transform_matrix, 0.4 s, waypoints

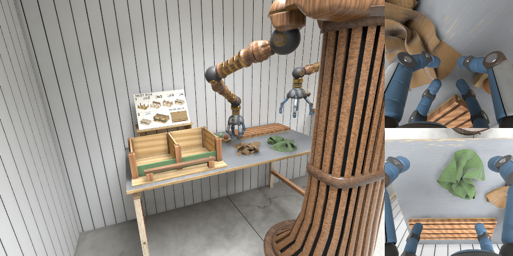R 481 -221 279, 0 0 -100, 72 69 0, 180, tips 0 -99 179, 100 0 179, 0 100 179, -100 0 179. L 686 158 90, -1 0 -100, 6 100 0, 50, tips 0 35 179, 35 0 179, 0 -35 179, -34 0 178. Base. Camera -762 952 683, 92 -27 -30, -30 -95 -7
right matrix: -0.695 0.719 -0.001 0.481 0.719 0.695 0.000 -0.221 0.001 -0.001 -1.000 0.279; gripper: 0.180; thumb: 0.000 -0.099 0.179; index: 0.100 0.000 0.179; middle: 0.000 0.100 0.179; ring: -0.100 0.000 0.179
left matrix: -0.998 0.064 -0.005 0.686 0.064 0.998 -0.004 0.158 0.005 -0.004 -1.000 0.090; gripper: 0.050; thumb: 0.000 0.035 0.179; index: 0.035 0.000 0.179; middle: 0.000 -0.035 0.179; ring: -0.034 0.000 0.178
base: 0.000 0.000 0.000

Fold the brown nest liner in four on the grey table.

right matrix: -0.695 0.719 -0.001 0.481 0.719 0.695 -0.001 -0.221 0.000 -0.001 -1.000 0.278; gripper: 0.181; thumb: 0.000 -0.100 0.179; index: 0.099 0.000 0.179; middle: 0.000 0.099 0.179
left matrix: -0.940 0.341 -0.002 0.688 0.341 0.940 0.003 0.156 0.003 0.003 -1.000 0.081; thumb: 0.000 0.035 0.178; ring: -0.035 0.000 0.179
base: 0.000 -0.001 0.000
